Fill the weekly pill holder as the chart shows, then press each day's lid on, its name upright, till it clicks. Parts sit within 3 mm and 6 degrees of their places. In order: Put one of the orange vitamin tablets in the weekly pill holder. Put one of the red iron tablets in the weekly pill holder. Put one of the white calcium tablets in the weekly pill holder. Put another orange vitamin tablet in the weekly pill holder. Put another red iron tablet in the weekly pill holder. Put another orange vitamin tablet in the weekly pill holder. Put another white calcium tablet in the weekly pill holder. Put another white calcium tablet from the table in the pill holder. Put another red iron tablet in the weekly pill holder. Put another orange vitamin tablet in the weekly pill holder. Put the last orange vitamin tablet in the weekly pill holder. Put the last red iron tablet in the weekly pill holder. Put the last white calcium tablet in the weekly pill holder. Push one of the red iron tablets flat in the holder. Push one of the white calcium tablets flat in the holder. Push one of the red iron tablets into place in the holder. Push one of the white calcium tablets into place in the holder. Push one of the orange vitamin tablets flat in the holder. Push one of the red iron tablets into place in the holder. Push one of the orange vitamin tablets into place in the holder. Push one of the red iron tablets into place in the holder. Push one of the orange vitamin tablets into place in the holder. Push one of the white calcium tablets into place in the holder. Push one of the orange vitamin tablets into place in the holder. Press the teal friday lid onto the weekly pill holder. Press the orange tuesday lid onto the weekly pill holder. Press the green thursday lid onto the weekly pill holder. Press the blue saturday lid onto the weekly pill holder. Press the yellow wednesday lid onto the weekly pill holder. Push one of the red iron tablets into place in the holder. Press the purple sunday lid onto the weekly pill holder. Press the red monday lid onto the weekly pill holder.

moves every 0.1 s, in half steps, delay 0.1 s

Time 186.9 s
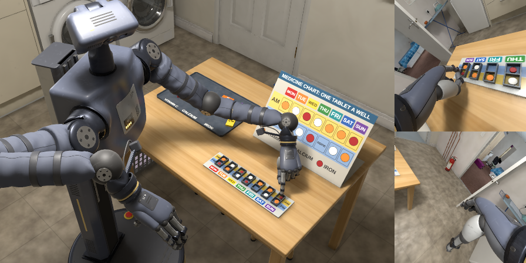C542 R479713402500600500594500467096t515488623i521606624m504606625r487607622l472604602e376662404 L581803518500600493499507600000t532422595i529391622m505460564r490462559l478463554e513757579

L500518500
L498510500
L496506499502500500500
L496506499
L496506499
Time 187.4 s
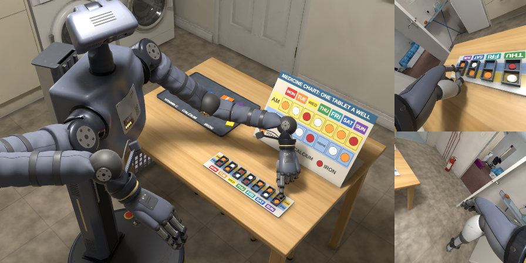C542 R479713402500600500594500467096t515488623i521606624m504606625r487607622l472604602e376662404 L581806518501600492499508600000t532422595i528390621m505460564r490462559l478463554e513758578

L496504499
L496500499
L498496500i501500500
L498490500
L500482500i502501500
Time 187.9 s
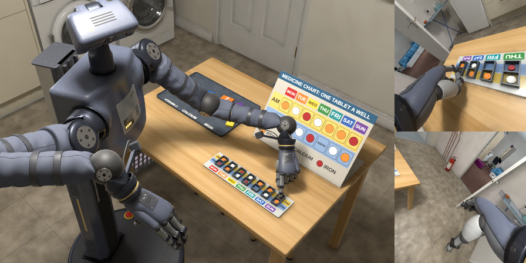C542 R479713402500600500594500467096t515488623i521606624m504606625r487607622l472604602e376662404 L581806518500600493498507600000t532422595i528390621m505460564r490462559l478463554e513758579

L502474500i501500500
L512462502
L520456501i499500500
L516470501i499500500
hold
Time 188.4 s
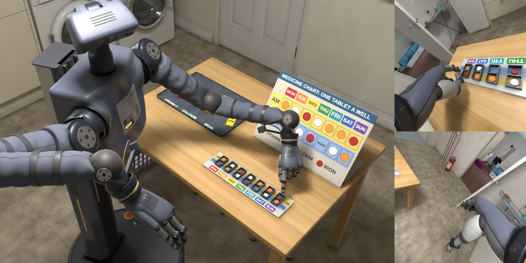C542 R479713402500600500594500467096t515488623i521606624m504606625r487607622l472604602e376662404 L582799518500600493499507600000t532422595i530390621m505460564r490462559l478463554e515756579

hold
L500498500
hold
hold
hold
L489502492
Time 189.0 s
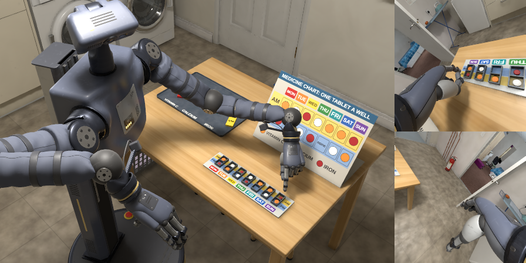C542 R479713402500600500594500467096t515488623i521606624m504606625r487607622l472604602e376662404 L583796518500600493499507600000t532422595i529390621m505460564r490462559l478463554e516755579

L476506484
L469510477
L469510477
L480506487
L491504494
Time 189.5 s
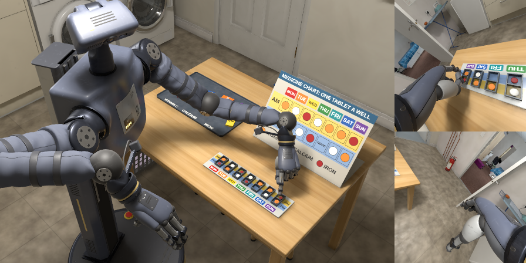C542 R479713402500600500594500467096t515488623i521606624m504606625r487607622l472604602e376662404 L578798514500600493499507600000t532422595i529390621m505460564r490462559l478463554e512758579

hold
L500500500
hold
hold
L500512500
L500526500
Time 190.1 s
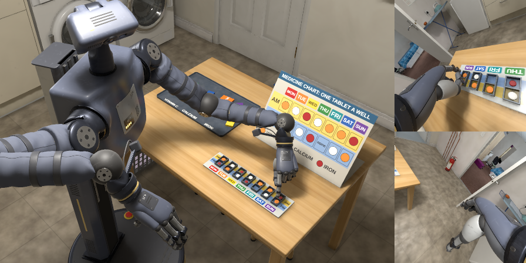C542 R479713402500600500594500467096t515488623i521606624m504606625r487607622l472604602e376662404 L577798513500600493499507600000t532422595i529390621m505460564r490462559l478463554e512759579

L500532500
L500528502
L500524502
L500518500
L498512500
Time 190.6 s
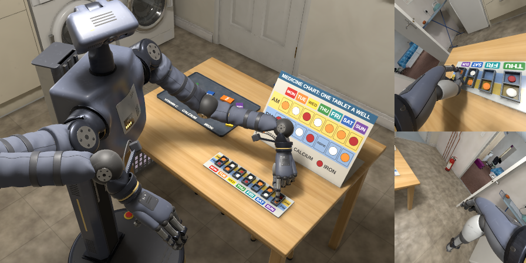C542 R479713402500600500594500467096t515488623i521606624m504606625r487607622l472604602e376662404 L577805513500600493499507600000t532422595i529390621m505460564r490462559l478463554e511760578

L496506501500500500500
L496506501
L496506499
L496502499i501501501
L496498501
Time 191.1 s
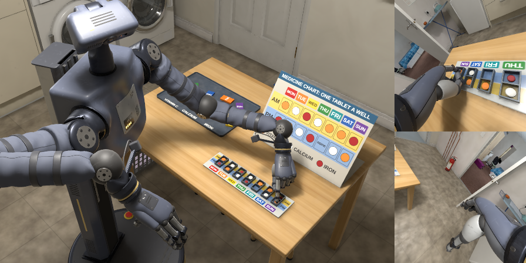C542 R479713402500600500594500467096t515488623i521606624m504606625r487607622l472604602e376662404 L576806513500600492499508600000t532422595i528389621m505460564r490462559l478463554e510761578

L498496502i502501500
L500490500
L500482500
L502472500
L512462500i499500500
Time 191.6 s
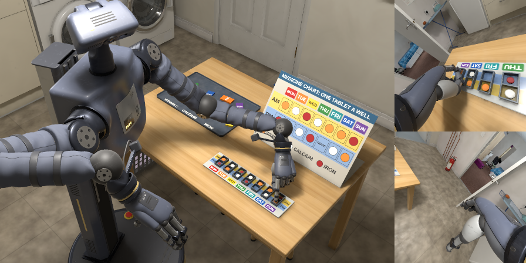C542 R479713402500600500594500467096t515488623i521606624m504606625r487607622l472604602e376662404 L576804513500600493499507600000t532422595i530391621m505460564r490462559l478463554e510761579

L520456499
L516470501
hold
hold
hold
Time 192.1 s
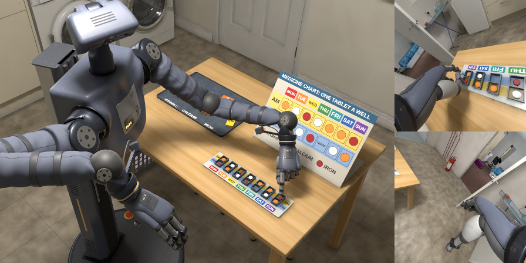C542 R479713402500600500594500467096t515488623i521606624m504606625r487607622l472604602e376662404 L579796513500600493499507600000t532422595i529391621m505460564r490462559l478463554e514757578

hold
L503504507
L508506515
L511510522
L511510522
L506506513
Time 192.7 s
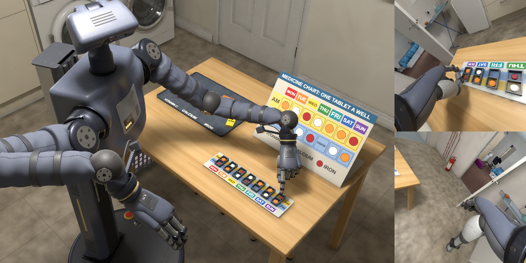C542 R479713402500600500594500467096t515488623i521606624m504606625r487607622l472604602e376662404 L581798517500600493499507600000t532422595i529391621m505460564r490462559l478463554e514757579

L503502505498500500500
hold
hold
hold
L500514500
L500526500
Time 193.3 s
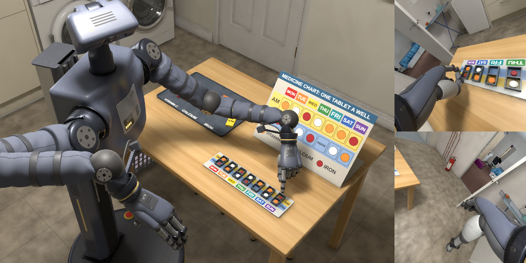C542 R479713402500600500594500467096t515488623i521606624m504606625r487607622l472604602e376662404 L581798518500600492499508600000t532422595i529391621m505460564r490462559l478463554e514757580

L500530500
L500528500
L500526500
L500520500
L498510500
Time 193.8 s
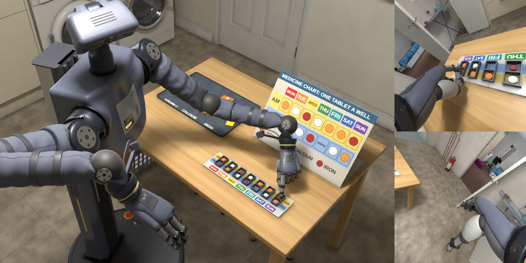C542 R479713402500600500594500467096t515488623i521606624m504606625r487607622l472604602e376662404 L581805518500600492499508600000t532422595i529391621m505460564r490462559l478463554e513758578

L496506499502500500500
L496506501
L496504501
L496502501
L496500499i501501501
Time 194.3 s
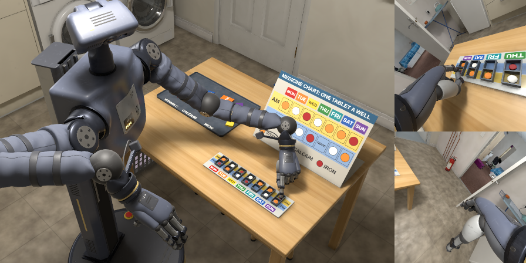C542 R479713402500600500594500467096t515488623i521606624m504606625r487607622l472604602e376662404 L581806518500600491498509600000t532422595i528390621m505460564r490462559l478463554e513758578

L498496500
L498490500i502501501
L500480500
L502472500
L512462500i499500499
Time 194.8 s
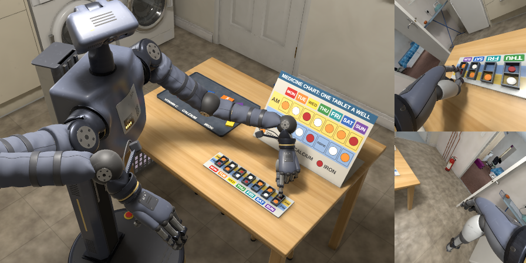C542 R479713402500600500594500467096t515488623i521606624m504606625r487607622l472604602e376662404 L580804518500600492499508600000t532422595i530390622m505460564r490462559l478463554e513758579

L520456501
L516470501
L506490501i500499500
hold
hold
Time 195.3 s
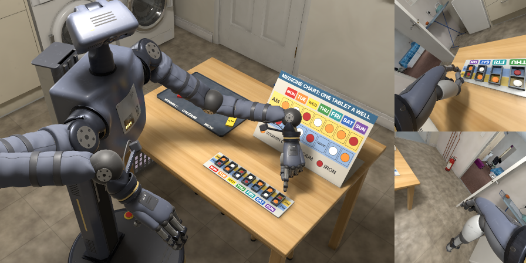C542 R479713402500600500594500467096t515488623i521606624m504606625r487607622l472604602e376662404 L584796518500600493499507600000t532422595i529390621m505460564r490462559l478463554e516755579

hold
L481502515502500500500
L461504530504500501500
L448504542504500501500
L448504542504500501500
L467504527506500501500
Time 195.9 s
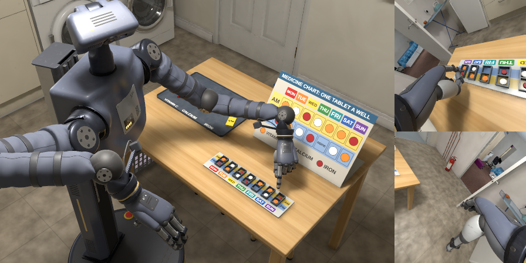C542 R479713402500600500594500467096t515488623i521606624m504606625r487607622l472604602e376662404 L577797523500600495499505600000t532422595i529390621m505460564r490462559l478463554e511759586

L489502508506500501500
hold
hold
hold
hold
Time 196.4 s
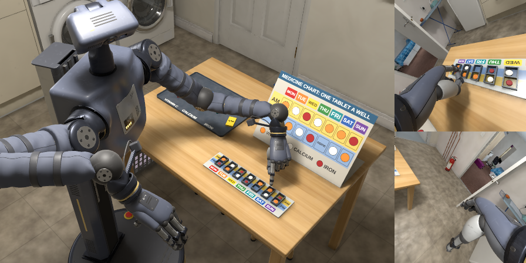C542 R479713402500600500594500467096t515488623i521606624m504606625r487607622l472604602e376662404 L573797527500600498498502600000t532422595i529390621m505460564r490462559l478463554e508760590

L500514498
L500528498
L500532500
L500528500
L498524500
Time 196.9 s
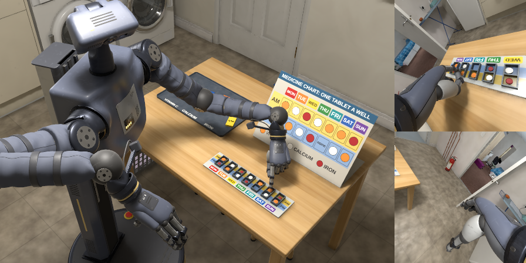C542 R479713402500600500594500467096t515488623i521606624m504606625r487607622l472604602e376662404 L573802527500600498498502600000t532422595i529390621m505460564r490462559l478463554e507761589

L498518500
L500510500
L500506498
L499506496
Li500501500
